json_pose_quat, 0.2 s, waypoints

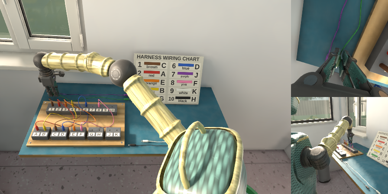R 1007 -225 44, 0 -4 -100, -66 75 -3, 11. Base. Camera 105 245 931, 37 -62 -69, -81 -58 10
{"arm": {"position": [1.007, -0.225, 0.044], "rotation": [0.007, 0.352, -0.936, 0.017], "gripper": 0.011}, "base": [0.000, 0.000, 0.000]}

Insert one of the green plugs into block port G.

{"arm": {"position": [0.984, -0.242, 0.080], "rotation": [0.033, 0.380, -0.923, 0.058], "gripper": 0.000}}
